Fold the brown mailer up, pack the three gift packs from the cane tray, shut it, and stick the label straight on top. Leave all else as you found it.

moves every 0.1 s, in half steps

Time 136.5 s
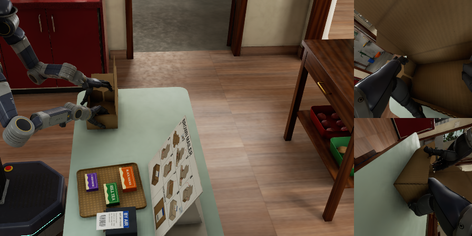C537 R421824657561579508491497600004t515537623i521555624m503556624r487557620l472557609e360760562 L409814696507600506424509435096t515536606i521371607m505369608r487369604l469375583e332797725

R500520503t503517494i499494498m501497499l501500500 L495490506496500505500
Rt502514495i500495498r500500501 L491476509497508500500
Rt502512496i500496499m500498499 L488466514499518496500m500499500
Rt502511497i500497499 L480460520504528492500m502496498
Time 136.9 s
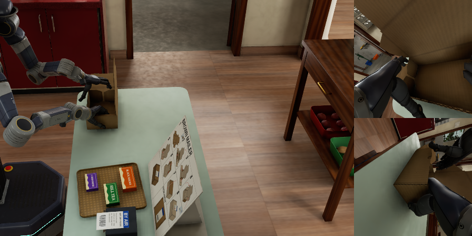C537 R421824657560579508491497600005t514536623i521555624m504556625r487557621l473557609e361760562 L406809698508600505420509441096t515536606i521371607m502374610r487369604l469375583e330798726

R500518500t502510497i500498499m500499499r500499500 L474456526506536488500
Rt502509498m500499500 L473454531506542488500
L478454535505546487500
Rt502509498i500498500r500499500 L489456543504552485500
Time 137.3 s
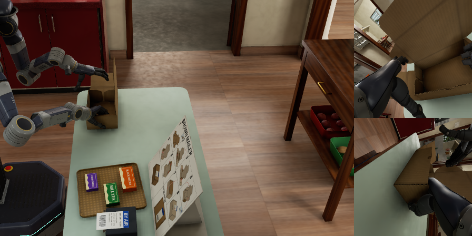C537 R421824657560580508491497600006t514535624i521555624m504556625r487557622l473557609e361759562 L402799704519598505407519469096t515536606i521371607m504370608r487369604l469375583e315801727

Rt502508498i500499500 L498456553504556485500
L506456560503556483500
Rr500498499 L510456562501558484500
L511458563501560484500
